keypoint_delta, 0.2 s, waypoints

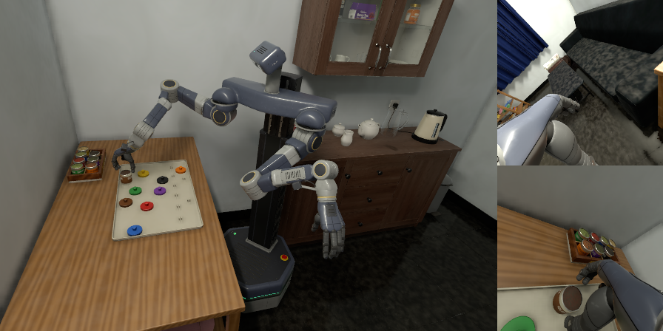R -515 733 1138, 1 100 0, -96 1 28, 65, tips 15 6 125, 24 86 125, 6 87 125, -10 40 66, -21 39 60. L 298 671 685, 0 100 0, -18 0 98, 96, tips 15 12 123, 21 -106 124, 4 -106 125, -13 -107 122, -28 -104 102. Base. Camera 817, 4 50 86, 100 -9 0

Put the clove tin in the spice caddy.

R501517499490501501507500498t500504500i500495500m500495500r500500500l500500500 L500500500 B500500500
